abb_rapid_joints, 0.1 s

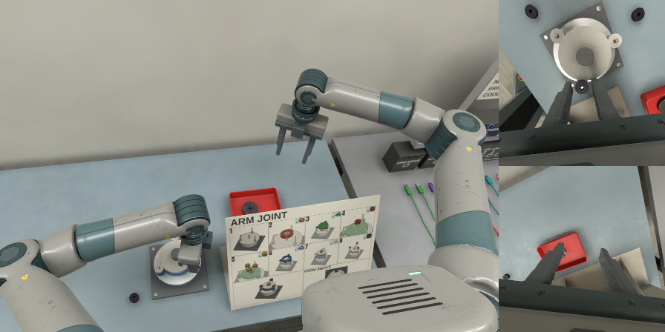R joints 89 38 -89 95 -91 90 -87, 646 -220 228, 0 0 -100, -59 -80 0, 68. L joints 65 34 -83 126 -111 96 158, 446 114 108, 0 0 -100, 92 -38 0, 37. Torso joints 800. Base. Camera 59 170 1079, 54 -24 -80, -29 -95 9
T_ROB_R: MoveAbsJ [88.6,38.5,-88.6,94.6,-91.3,90.5,-87.5], vmax, fine, tool0;
T_ROB_R: g_MoveTo 68.5;
T_ROB_L: MoveAbsJ [65.3,33.9,-82.8,126.5,-110.6,96.1,157.6], vmax, fine, tool0;
T_ROB_L: g_MoveTo 36.6;
Set_torso [800.0];
Set_base [0.0,0.0,0.0];

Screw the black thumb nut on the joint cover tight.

T_ROB_L: MoveAbsJ [66.0,33.9,-83.6,126.4,-110.4,95.6,151.8], vmax, fine, tool0;
Set_base [0.1,-0.1,0.0];
